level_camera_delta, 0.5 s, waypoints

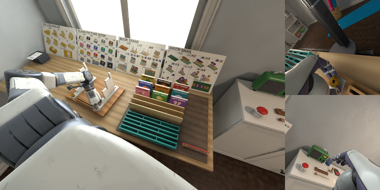R 594 372 47, 32 85 42, 50 -53 68, 96, tips 15 -12 123, 21 106 124, 4 106 125, -13 107 122, -28 104 102. L -324 697 430, 1 100 0, -46 1 89, 25, tips 17 -26 124, 23 -66 125, 6 -67 125, -10 -42 58, -22 -40 53. Base. Head 37 52. Camera 750, 0 79 61, 100 0 0

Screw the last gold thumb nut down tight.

R500500500500500500500t500500500i500500500m500500500r500500500l500500500 L501499500499384499502t499501500i500498500m500499500r500500502l501501504 B500500500
